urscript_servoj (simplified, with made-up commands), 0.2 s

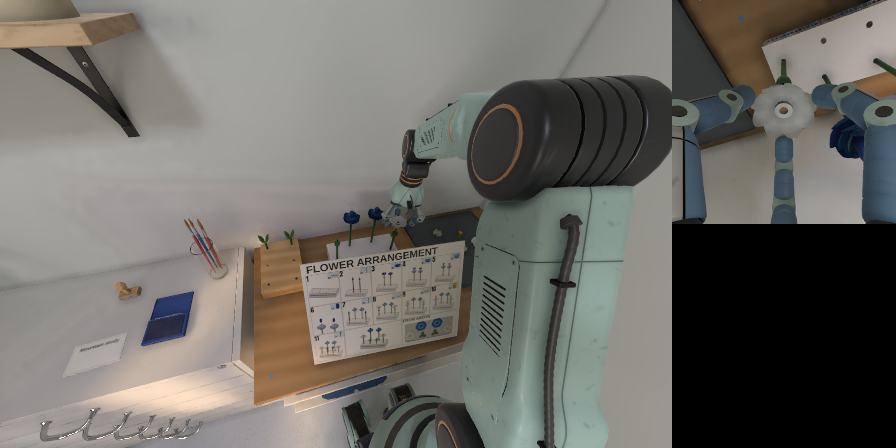R joints 17 21 95 3 56 -56, 474 -147 1001, 1 0 -100, 80 60 1, 53, tips 0 -35 146, 30 17 146, -30 17 147. Torso joints 259. Base. Camera 50 187 1509, 66 -20 -72, -28 -96 0
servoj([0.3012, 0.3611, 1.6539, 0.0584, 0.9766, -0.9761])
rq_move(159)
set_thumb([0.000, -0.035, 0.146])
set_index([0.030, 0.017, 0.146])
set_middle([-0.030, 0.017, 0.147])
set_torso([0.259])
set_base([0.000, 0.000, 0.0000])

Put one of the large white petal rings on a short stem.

servoj([0.2995, 0.3840, 1.6767, 0.0602, 0.9286, -0.9775])
rq_move(186)
set_thumb([0.000, -0.033, 0.146])
set_index([0.029, 0.017, 0.147])
set_middle([-0.027, 0.016, 0.146])
